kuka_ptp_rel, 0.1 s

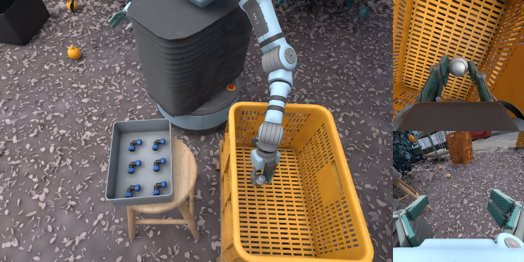R joints -61 38 106 -142 -31 5, 214 -338 486, 95 13 -29, 6 -97 -23, 120. L joints 6 52 54 46 -63 36, 302 623 405, 12 22 -97, 88 -47 0, 41. Torso joints 14. Camera 700 678 1247, -38 -36 -85, -71 71 1

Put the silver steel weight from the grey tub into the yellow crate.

L: PTP_REL {A1 2.48, A2 -3.01, A3 -4.89, A4 -2.69, A5 2.18, A6 -1.07}
L: GRIP(31.2)
